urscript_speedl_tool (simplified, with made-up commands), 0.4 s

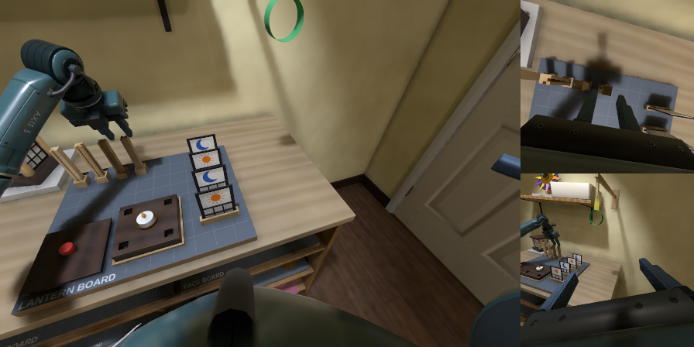R 322 129 199, -57 7 82, 77 -32 55, 110. L -378 299 465, -10 92 37, 95 -3 31, 34. Base. Camera 475, 0 69 72, 100 0 0

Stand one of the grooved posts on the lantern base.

right: speedl(in_tool([0.000, 0.000, 0.000, 0.00, 0.00, 0.00]), a=5)
right: rq_move(0)
left: speedl(in_tool([0.004, 0.000, 0.012, 0.01, 0.00, -0.02]), a=5)
left: rq_move(182)
set_base([0.000, 0.000, 0.000])
